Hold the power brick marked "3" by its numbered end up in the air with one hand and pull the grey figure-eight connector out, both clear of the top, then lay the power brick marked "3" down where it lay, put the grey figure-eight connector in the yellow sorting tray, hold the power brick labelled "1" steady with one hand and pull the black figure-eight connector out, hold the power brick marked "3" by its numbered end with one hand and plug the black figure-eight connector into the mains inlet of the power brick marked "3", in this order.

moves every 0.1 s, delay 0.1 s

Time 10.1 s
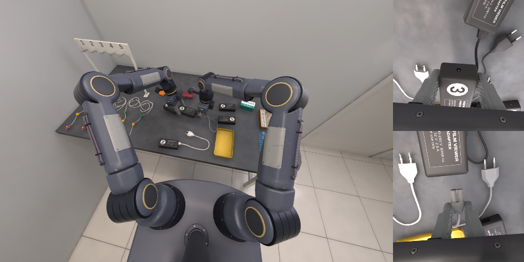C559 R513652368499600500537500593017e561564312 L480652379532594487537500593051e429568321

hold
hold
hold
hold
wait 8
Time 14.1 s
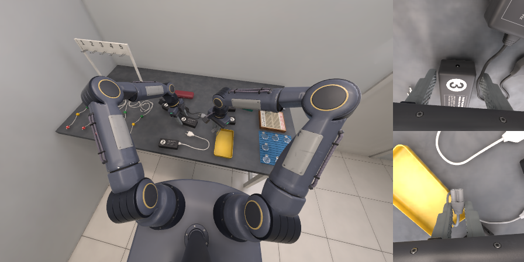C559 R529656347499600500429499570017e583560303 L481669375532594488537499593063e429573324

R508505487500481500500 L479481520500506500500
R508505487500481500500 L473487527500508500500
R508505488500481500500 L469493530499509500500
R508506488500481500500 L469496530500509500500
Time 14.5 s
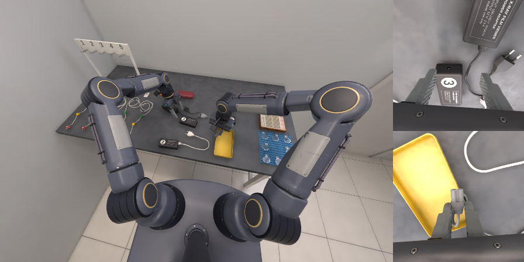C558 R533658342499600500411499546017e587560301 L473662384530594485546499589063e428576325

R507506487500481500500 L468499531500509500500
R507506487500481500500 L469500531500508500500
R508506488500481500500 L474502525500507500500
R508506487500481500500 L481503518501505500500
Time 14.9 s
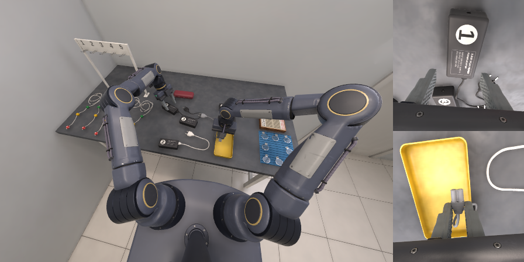C559 R536661337499600500402499519017e591561299 L459661397529594480557500582063e432590333

R507506487500482500500 L490503510501503501500
R506505489500484500500 L496501503
R504504492500488500500
R502502495500492500500
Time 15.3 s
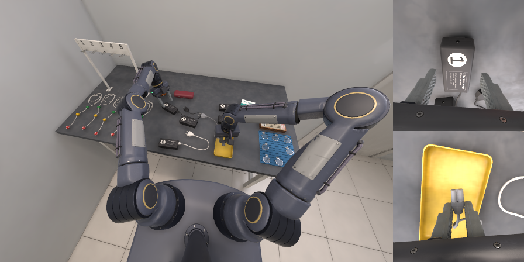C559 R539664332499600500401499490017e595562297 L453662403527594479561500579063e437600337

R501501497
hold
hold
hold
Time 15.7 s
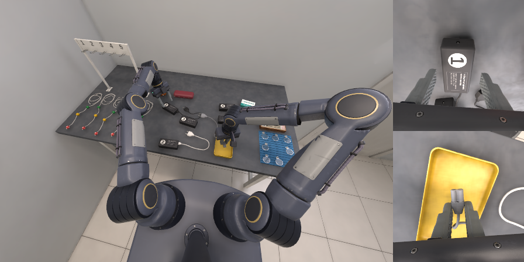C559 R540665331499600500401499485017e595562297 L453662403527594479561500579063e437600337

R501502498
R501506496
R501511493e502507505
R501514492e501508506
R501513493e500507506
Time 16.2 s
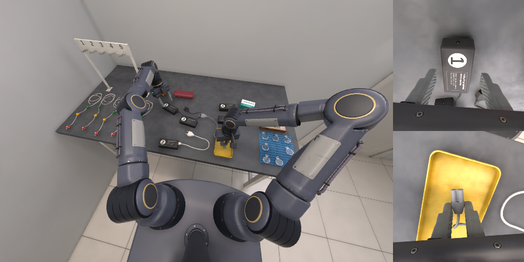C559 R540669329499600500401499485017e596564299 L453662403527594479561500579063e437600337

R501510494
R501507496
R501503498500500499515
R500500499
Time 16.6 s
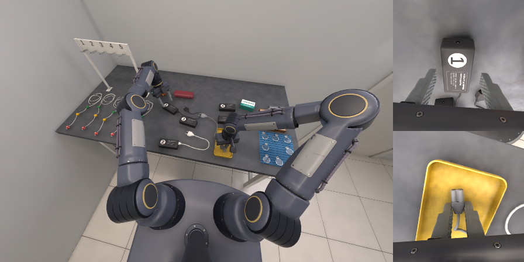C559 R540672327499600500401499485017e596565300 L453662403527594479561500579063e437600337

hold
hold
hold
hold
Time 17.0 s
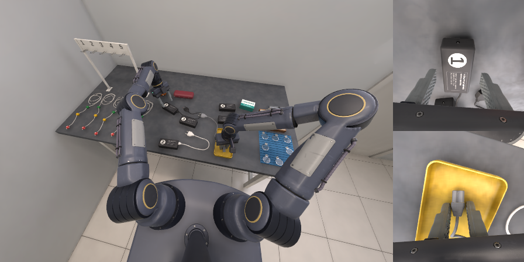C559 R540673327500600500401500485030e595565300 L453662403527594479561500579063e437600337

hold
hold
R500495499
R500490499 L499499499
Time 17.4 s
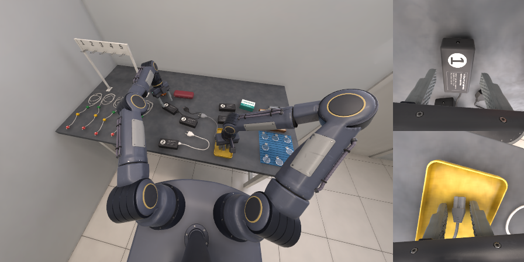C559 R540673327500600500401500485032e595565300 L453662403527594479561500579063e437600337

R498483501500504501500 L498499500501499501500
R495479504500508501513 L498500500
R490480509499513501500 L497500500501498502500
R486484512499516502500 L496500500501498502500
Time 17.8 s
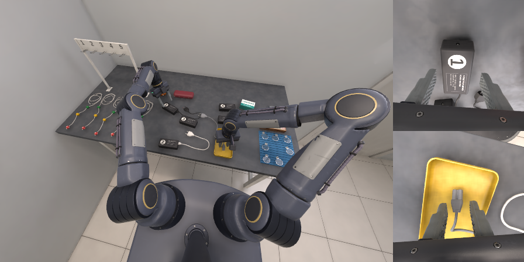C559 R539666328499600500400499491032e595562297 L452662404526594480560500580063e437600337

R483487515499518502500 L496499500502499502500
R481489517499519502500 L497499500502499502500
R480492517499520503500 L497499500502498502500
R481494517499520503500 L497500500
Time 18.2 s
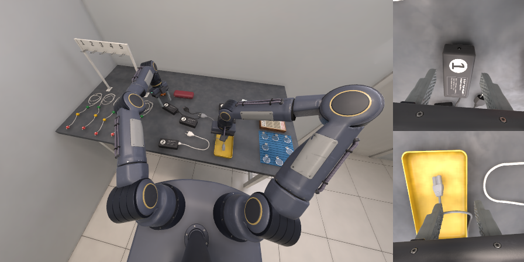C559 R531660336496600498402496521045e590561300 L451662404524596483558500581063e436598336

R481494517499519502500 L497499500501499502500
R480495518499518502500 L498499500501499502500
R480495518499519502500
R481496518499519502500
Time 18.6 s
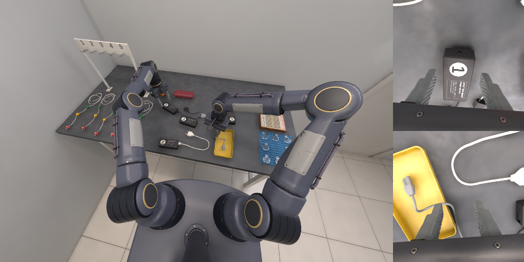C559 R524658343492600498411494545045e585562304 L450663405522596485557500582063e435597335

R480496518499519503500
R480497518499519503500
R481497518499518502500
R480497518499519502500
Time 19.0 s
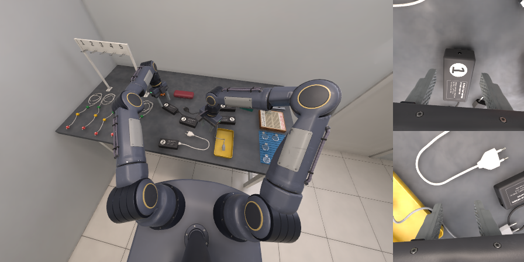C559 R515657351488599499428492569045e578564309 L449663405522596485557500582063e435597335

R481498518499519502500
R481498518499518503500
R481498518499518503500
R480498519499519502500
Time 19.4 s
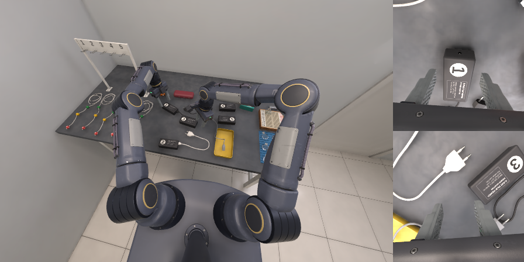C559 R506656359485599500451493587045e570567313 L450663405522596485557500582063e435597335

R481499518499519502500e482510509
R481499518500519502500e483511509
R481499518500519502500e481511508
R481500518499518502500e479510507
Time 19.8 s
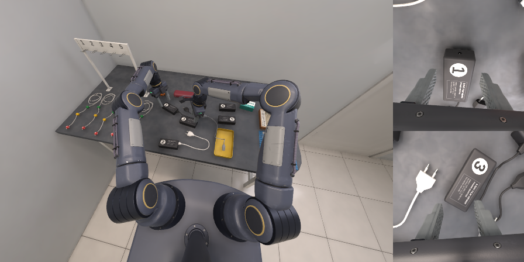C559 R497655368483598503478493597045e562571316 L450663405522596485557500582063e435597335

R481500518499519503500
R480500519499519503500
R481501518499519502500
R482502518499519502500
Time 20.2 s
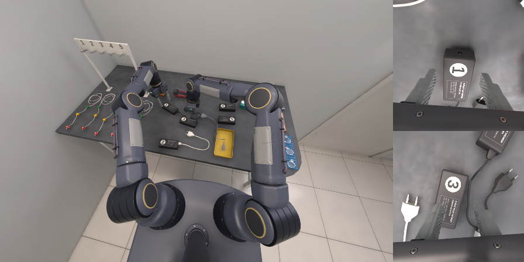C559 R487656377480598506510495599045e550576319 L450663405522596485557500582063e435597335

R481503518499519503500
R481504518500519503500
R482505517500518502500
R484507516499518502500
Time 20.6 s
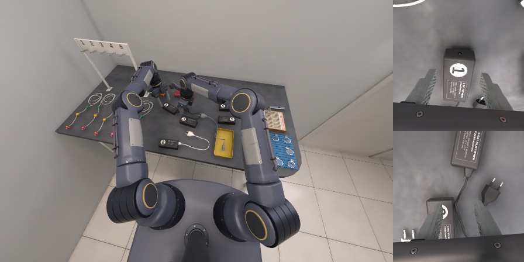C559 R479658386480597511538498592045e539583321 L450663405522596485557500582063e435597335

R487508512499515502500
R491506508500511501500
R496503503500506501500
R499501500
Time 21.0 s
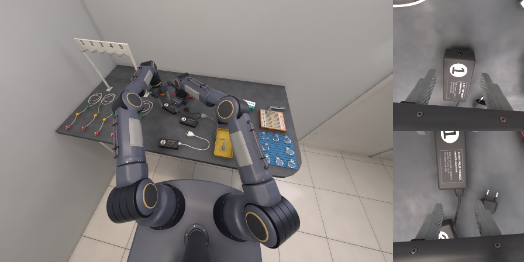C559 R474661390480597513555500583045e533589321 L450663405522596485557500582063e436597335

hold
hold
hold
R501501499501500500479 L501503498
R501503499 L501508498
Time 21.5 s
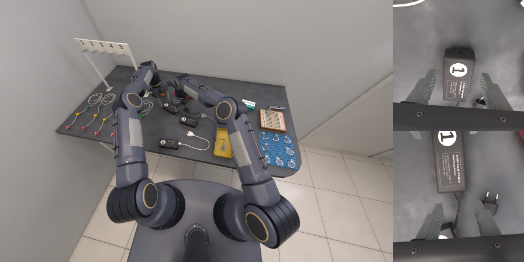C559 R473661391480597513557500582045e533590322 L450663405522596485557500582063e435597335

R501508499 L500515498
R500511499 L500519499
R500513500 L501517499501499501500
R500513500 L501512498501499501460
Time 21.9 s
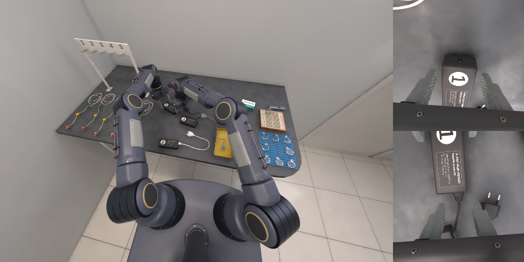C559 R473665391480597514557500582031e532591322 L450669405522596485557500582063e435600336

R500511500 L500505498501500500460
R499509500 L500502499500500500460
R498506501 L501499499500500500460
R497503502 L502499498500500500490
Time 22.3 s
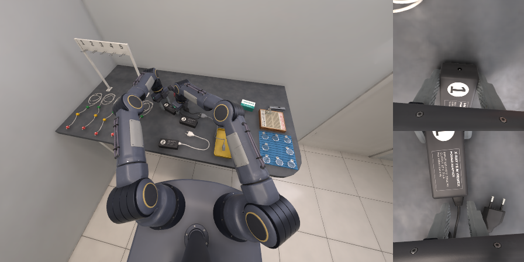C559 R473670392480597514557500582024e531595323 L449673405521597486556500583049e435600336

R496501501 L501499498500500500490
R497499501 L501499498500500500490
hold
R499498500
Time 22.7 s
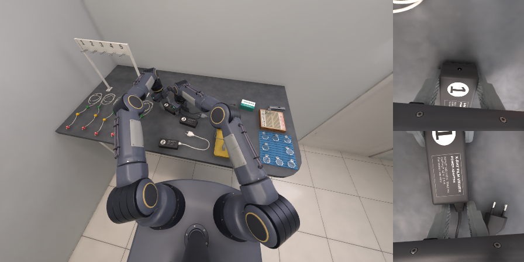C559 R471671393480597514557500582024e529598323 L449673405521597486556500583049e435600336

hold
hold
hold
R500499500501500501484
hold
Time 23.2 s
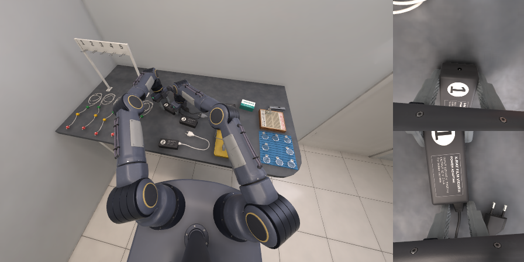C559 R471671393480597514556500583024e528598323 L449673405521597486556500583049e435600336

hold
R499498499
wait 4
R500498499 L502499498
R501498498 L502499499
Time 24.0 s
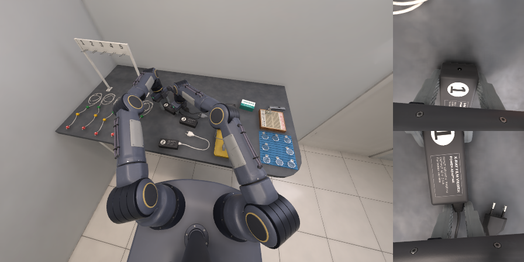C559 R471672393480597514556500583017e528598322 L449673405521597486556500583049e435600336

R503498497 L501499500
R505498495 L499499501
R507499494 L496499501
R509499492 L494500502
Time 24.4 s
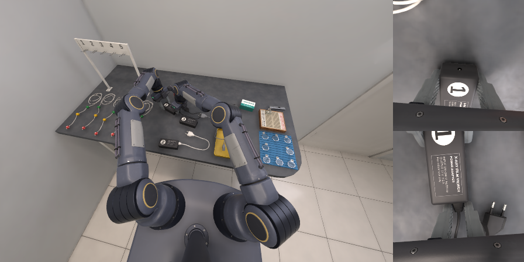C559 R471671393479597515557499582017e531595323 L450672405522596485558500582049e436602336

R512500490 L492500503
R515500489 L492500504
R514500490
R509498493 L500499499
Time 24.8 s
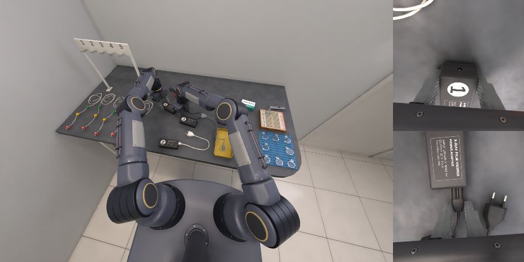C559 R475671390479597515557500582017e534592323 L448673406521597486557500582049e436604337

R505499496
R503499498
hold
hold
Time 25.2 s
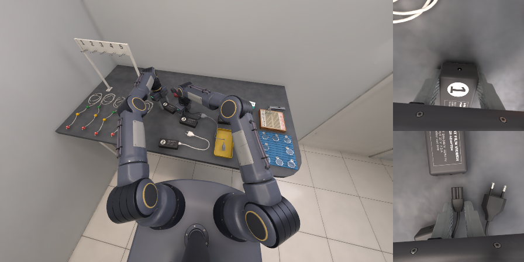C559 R477671388480597514556500583017e537589323 L447673406521597486556500583049e436604337

hold
hold
hold
L501499497
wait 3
R501495500 L501499498500500500514
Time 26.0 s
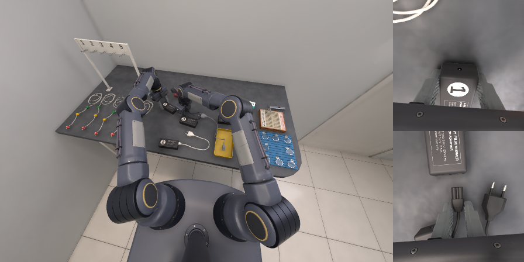C559 R477671388480597514556500583017e537589323 L447673406521597486556500583049e436604336

R501491500
R504482501500499500500
R509474501500498500500
R518471499500497500500 L501498498
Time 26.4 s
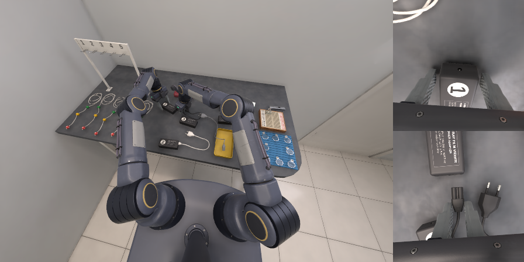C559 R478666389480597514556500583017e537588322 L447673406521597486556500583063e436604336

R528472495500496500500 L501496498
R536477491500496500500 L502489497
R540483487500495500500e539480493 L504483496
R540489483500495500500 L509479490500498499500
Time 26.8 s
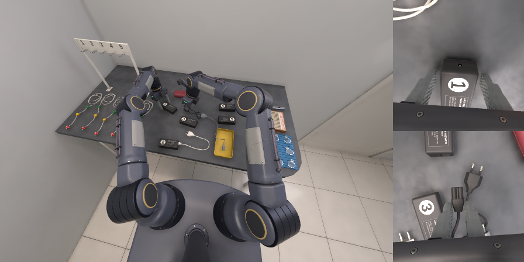C559 R493655386479597513550499587017e552575319 L448669406521597486556500583063e436601336

R542494481500495501500 L517479483499496499500
R540498477499495501500 L524483475499495499500
R539502475499495500500 L532489470499494498500
R533507472500495500500 L534492467499494497500
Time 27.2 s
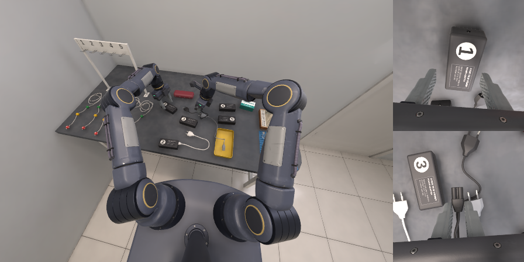C559 R510654377477597511543500590017e569567313 L458662396524596486550500587063e430584330

R525511470500496500500 L534495467499494497500
R510514473500496500500 L534497468499494498500
R496514479500496500500 L534499468498494498500
R490510487500497500500 L531501470498494497500
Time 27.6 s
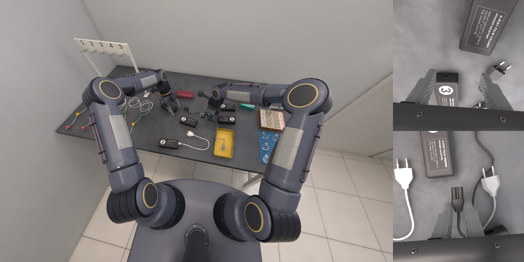C559 R515659366476597510537500593017e575564309 L473661383529595487542500591063e428573324

R490505494 L527502473499495498500
R494502497 L520502481500496499500
L511501489499498499500
L504500495
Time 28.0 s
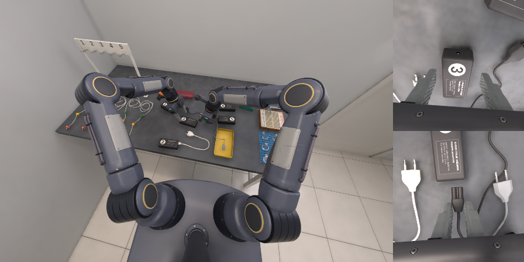C559 R512661365476597510536500593017e573564310 L481662375532594488536500593063e429569322

hold
hold
hold
hold
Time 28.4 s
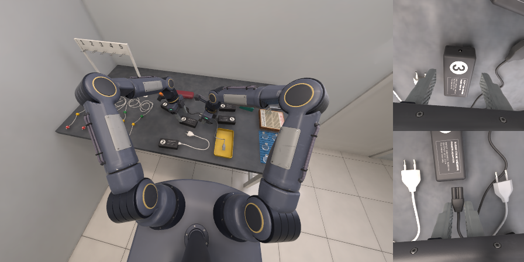C559 R512661365476597510536500593017e573564310 L482662374532594487536500593063e429569322

hold
L500500500
hold
hold
hold
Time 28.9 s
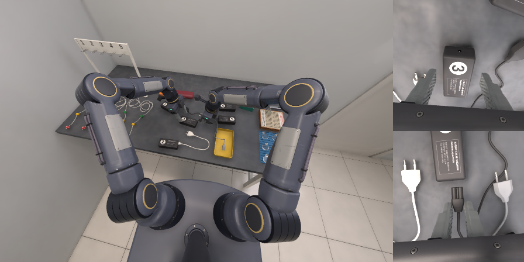C559 R512661365476597510536500593017e573564310 L482662375532594487536500593063e429569322

R500503499 L500503499
R500507499 L500508499
R500513500500499501500 L499515499501499500500
R499517500 L499519499
R498517500 L500517499
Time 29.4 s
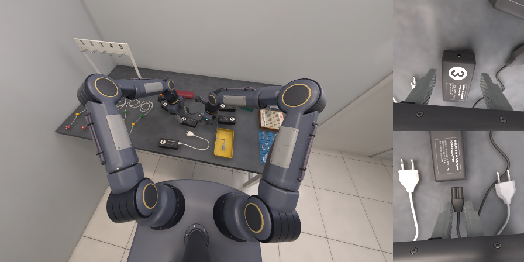C559 R512664365475596509536500593017e573566311 L481666375532594488536500593063e429571323

R497514500501500501500 L500512499
R498509500 L500506499
R499506500
hold
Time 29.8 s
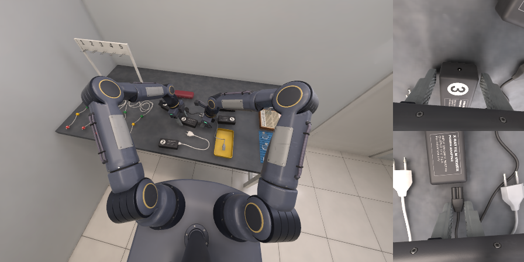C559 R511671365474596510535500594017e572570314 L481672374532594488535500594063e429574325

hold
R500499499 L500499499500500500460
L500499499500500500460
L500499499500500500460
hold
